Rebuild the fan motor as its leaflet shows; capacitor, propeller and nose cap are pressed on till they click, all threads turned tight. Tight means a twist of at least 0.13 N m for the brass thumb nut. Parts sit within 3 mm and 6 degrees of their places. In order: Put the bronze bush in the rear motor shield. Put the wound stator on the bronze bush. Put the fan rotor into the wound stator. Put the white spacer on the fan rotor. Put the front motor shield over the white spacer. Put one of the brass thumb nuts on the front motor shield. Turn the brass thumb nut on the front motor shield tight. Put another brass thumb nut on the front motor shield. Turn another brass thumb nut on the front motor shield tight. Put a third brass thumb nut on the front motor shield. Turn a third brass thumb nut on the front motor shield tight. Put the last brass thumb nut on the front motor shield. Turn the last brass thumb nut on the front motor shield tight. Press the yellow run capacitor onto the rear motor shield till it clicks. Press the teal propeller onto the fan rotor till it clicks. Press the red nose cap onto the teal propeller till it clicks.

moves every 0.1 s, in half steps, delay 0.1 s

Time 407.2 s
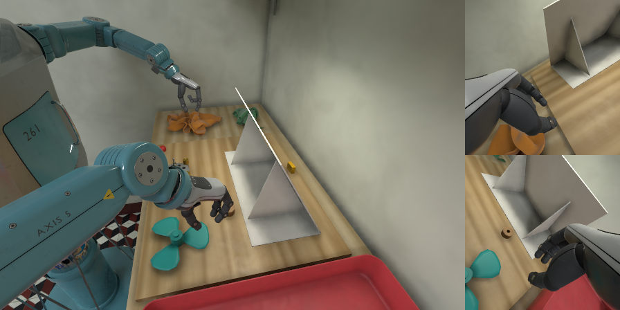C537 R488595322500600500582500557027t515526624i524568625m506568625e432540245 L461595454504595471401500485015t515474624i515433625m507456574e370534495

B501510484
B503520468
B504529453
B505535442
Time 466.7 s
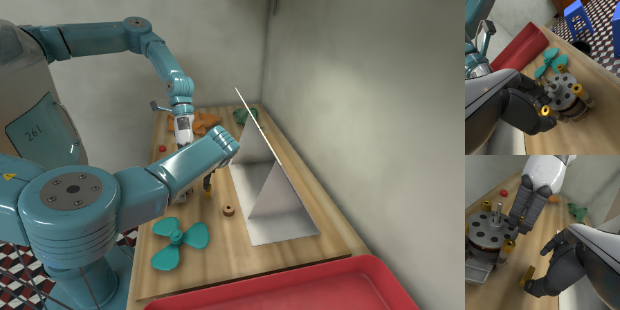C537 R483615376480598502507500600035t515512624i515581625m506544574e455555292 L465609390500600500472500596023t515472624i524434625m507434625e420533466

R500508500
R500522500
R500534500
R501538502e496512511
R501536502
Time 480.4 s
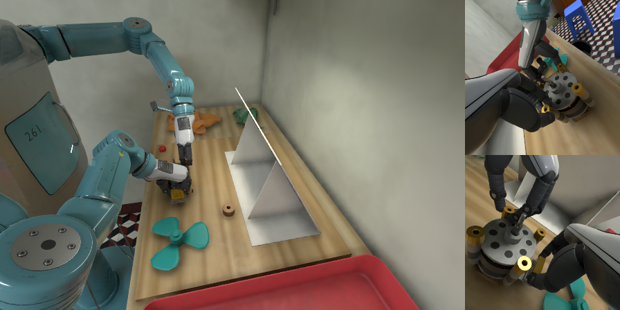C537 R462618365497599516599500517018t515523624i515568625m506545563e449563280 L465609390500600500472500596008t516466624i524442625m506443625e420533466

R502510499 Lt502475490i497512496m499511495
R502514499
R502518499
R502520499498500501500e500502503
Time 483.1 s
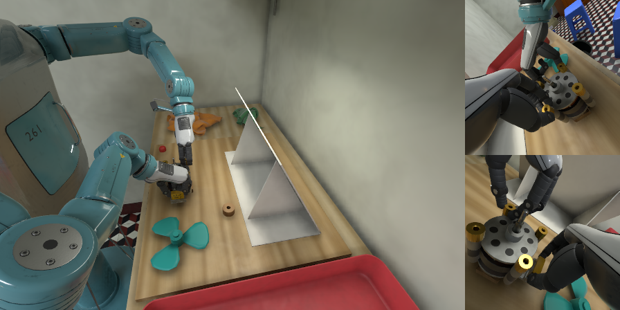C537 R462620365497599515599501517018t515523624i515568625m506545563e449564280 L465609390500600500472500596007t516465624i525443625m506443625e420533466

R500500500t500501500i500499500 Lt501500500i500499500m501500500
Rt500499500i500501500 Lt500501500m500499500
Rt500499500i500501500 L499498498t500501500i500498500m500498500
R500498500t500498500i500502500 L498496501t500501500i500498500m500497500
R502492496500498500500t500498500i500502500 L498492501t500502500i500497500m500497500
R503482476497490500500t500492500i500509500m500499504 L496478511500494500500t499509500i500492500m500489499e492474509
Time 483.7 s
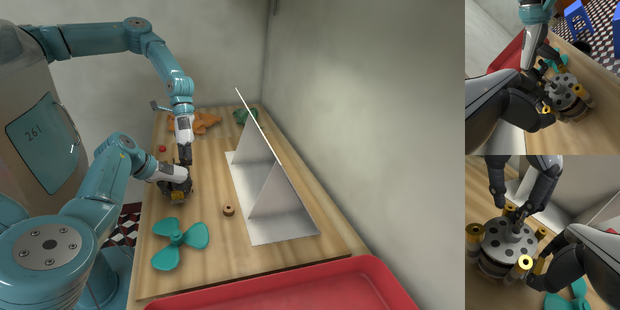C537 R462619365497599515599500517022t515520625i515570625m506545563e449563280 L465608390500600500472500596013t516468624i525440625m507441626e420533466

R505474454493482498500t500493500m500498507 L493468525500488500500i499491500m500487499
R508472430489472496500t500495500m500498508e485448425 L485470550500478500500m500488498
R510472417487466498500t500499500m500500506e472440410 L480482571500468500500i499496500m500496500
R510466411489464496500i500501500m500501505e457438405 L478488578500464500500m500502500
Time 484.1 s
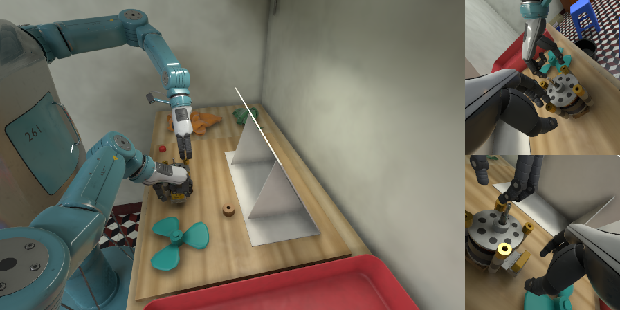C537 R463615355497599510596500529032t515513625i515578625m506543569e447556270 L463603395500600500463500593031t515476624i524432625m507428625e416527470

R510462411489464494500 L476490576500462500500m500503501e437484555
R508468427490470495500 L475490578500462500500e431500555
R505476448493480498500m500500501 L476490579500462500500e425508554
R505488472496490498500 L477490581501464502500m500501500e423518549
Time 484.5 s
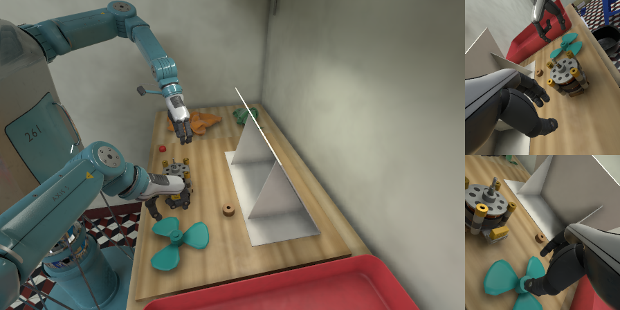C537 R465607337500600502585499552033t515514625i515579625m506544574e437544251 L458601412500600500439500579033t515477624i524430625m507429625e402523482

R502498490 L478492578500464503500
L479490579500462500500
L475494580501462502500
L476490579501464502500
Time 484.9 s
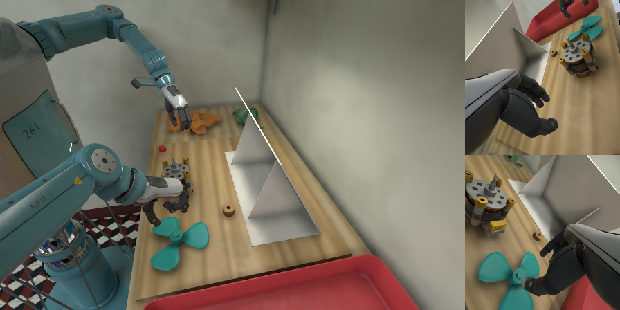C537 R466606333500600500583500556033t515514625i515579625m506543574e434542248 L452598431500600500417500556032t515477624i524430625m507430625e381527493

L478490578500464500500
L478490578500464500500
L478490575501464502500
L482492561501470502500
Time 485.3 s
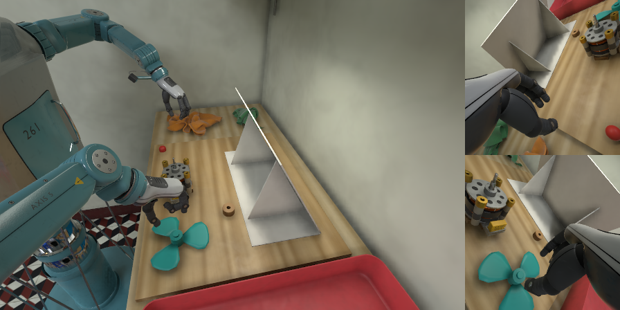C537 R466606333500600500583500556033t515514625i515579625m506543574e434542248 L448596446500600499406500535032t515477624i524430625m507430625e368529496

L487494546500480500500
L494498524500490500500
L498500507
hold
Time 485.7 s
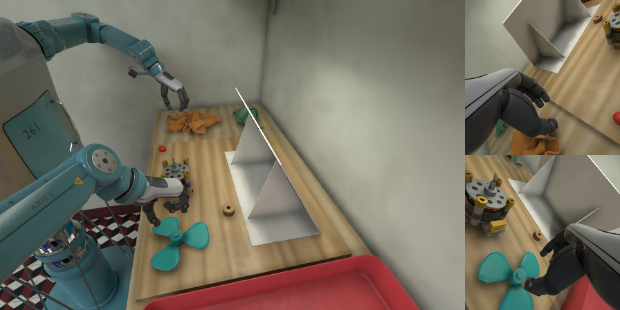C537 R466606333500600500583500556033t515514625i515579625m506543574e434542248 L445595456500600499402500520032t515477624i524430625m507430625e359531497

L500500500
hold
Rt500497500i501504501m500500504
Rt500490501i503513502m499505523
Rt500481500i505520500m499528544
Rt500478499i506518499m500552545
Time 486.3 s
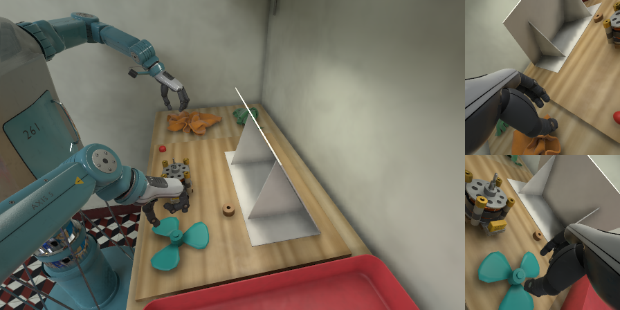C537 R466606333500600500583500556038t515511625i516584626m506543581e434542249 L445595456500600500402500520032t515477624i524430625m507430625e359531497

Rt500483497i506514497m500553528
Rt500491498m502539508
Rm501519500
hold
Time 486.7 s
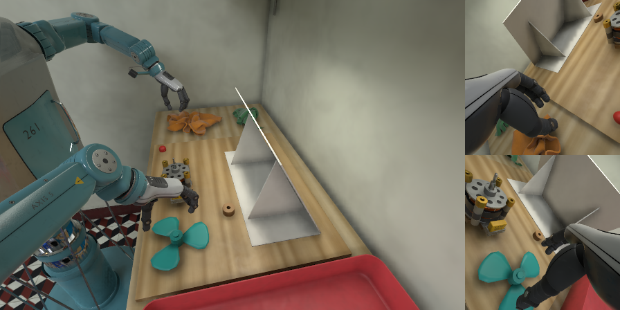C537 R466606333500600500583500556096t515489623i523602625m506598626e434542249 L445595456500600500402500520032t515477624i524430625m507430625e359531497

hold
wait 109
Ri499505498m499489501
Ri496504498m498462491
Ri493504498m499443468
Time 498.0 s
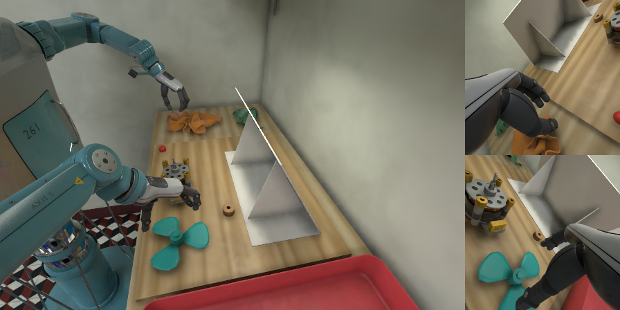C537 R466606333500600500583500556096t515488623i523601626m506604625e434542249 L445595456500600500402500520032t515477624i524430625m507430625e359531497

Ri494504498m501451453
Rm502475459
hold
Rm500499492
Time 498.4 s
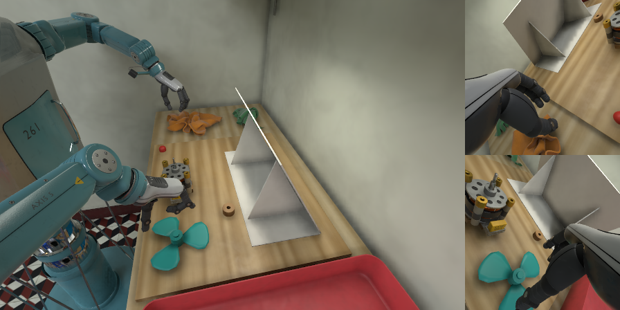C537 R466606333500600500583500556071t515488623i516602625m506545582e434542249 L445595456500600500402500520032t515477624i524430625m507430625e359531497

hold
hold
R500500503t500502501i499500500 L500500497
R499502514501506502500t500511501i499494500 L505502482500508500500t500499500
R498504525503512503500t500516501i499489500 L511504461500518500500t501492499i499503500m500504499
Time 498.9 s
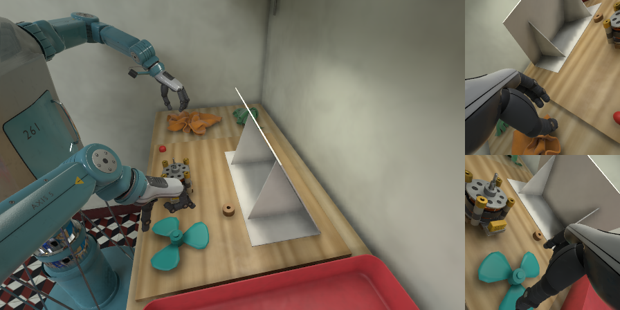C537 R466606334500600500583500556070t515488623i516602625m506544574e434542249 L445595456500600500402500520032t515477624i524430625m507430625e360531497

R498506534505516503500t500512501i500489500 L518508442500526500500t500498500i500502500m500502500
R497506537505518503500t500507500i500489500 L522508431500532500500t500495499m500503499
R497506537505520503500t500504498i500488500 L522508425502536499500t501487496i499507498m499507498
R497504537507518502500t500508499i500495500 L522508422500536500500t500498500i500501500m500501500
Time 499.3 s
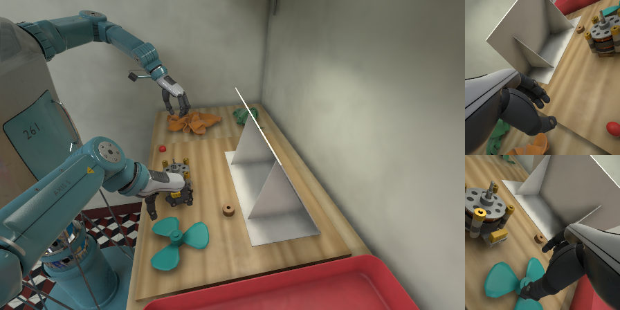C537 R465607340498600503589500547049t515503625i515589625m506544574e439545255 L448596445499600500407499537026t516473624i524432625m507432625e370530496

R495504536507518502500t500509500i500496500 L522508422500536500500t500492498i499505499m500504499e577484478
R495504536507518502500t500501500i500496500 L524508424499536498500t499508502i501497501m500497501
R496506538507518502500t501508500i501486499m500500498 L524506424499536498500m500498501
R496506538507518502500t500503500i500498500m501500500e520514541 L522508422500536500500
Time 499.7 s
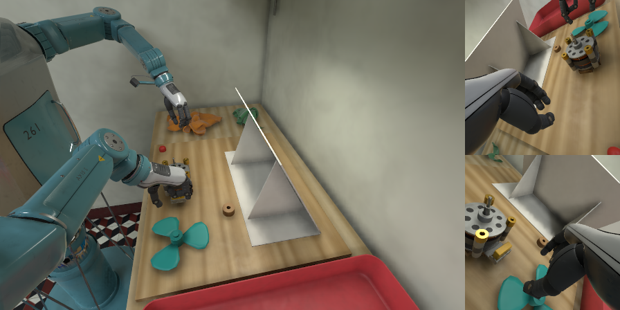C537 R464608348497600509594500534037t515510625i515581625m506544574e444550263 L453598428500600500420500560015t516466622i523436624m506436624e386527492

R496506535507518502500 L521508423500536500500
R495508531504516502500m500500501 L524508424499536498500t500501501
R495510531504512502500 L524508424499536498500
R497510530503508500500 L524508424500536500500m500499500
